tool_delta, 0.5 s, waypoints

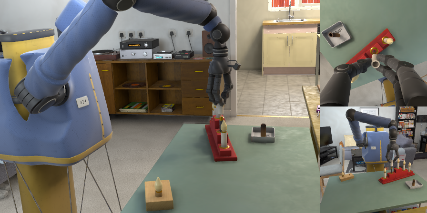R 223 404 1559, 0 100 1, -70 0 -71, 9, tips 0 -15 176, 15 17 178, -15 16 178. Camera 615, -1 26 97, 100 6 0

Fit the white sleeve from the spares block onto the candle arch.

R500499508500500500491t500514494i500489496m500490496
